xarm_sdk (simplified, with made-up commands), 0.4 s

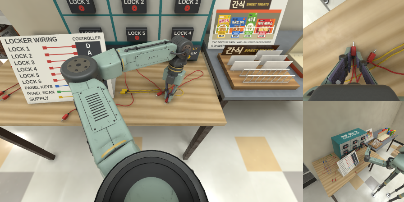R 666 -86 23, -21 11 -97, 50 87 -1, 12. Base. Head 0 53. Camera 230 0 566, 60 0 -80, 0 -100 0
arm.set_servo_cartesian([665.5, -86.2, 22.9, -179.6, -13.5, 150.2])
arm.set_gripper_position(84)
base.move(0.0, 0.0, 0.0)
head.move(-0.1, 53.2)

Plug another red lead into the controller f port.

arm.set_servo_cartesian([674.2, -92.9, 83.6, -180.1, -10.9, 163.9])
arm.set_gripper_position(0)
base.move(0.0, 0.2, 0.0)
